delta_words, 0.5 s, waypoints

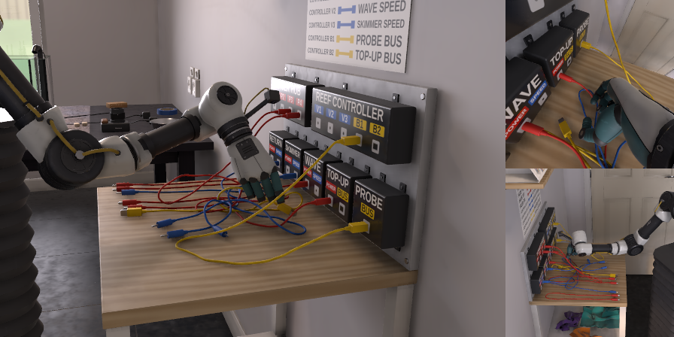R 52 323 972, 36 91 21, 29 10 -95, 16, tips 17 25 107, 17 69 108, 6 44 74, -10 40 66, -21 39 60. Base. Camera 373, 0 26 97, 100 -1 0

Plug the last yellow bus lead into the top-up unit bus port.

R left 3 down 11 away 8 tipaway 0 open 1t499500500i500500500m500500500r500500500l501501500
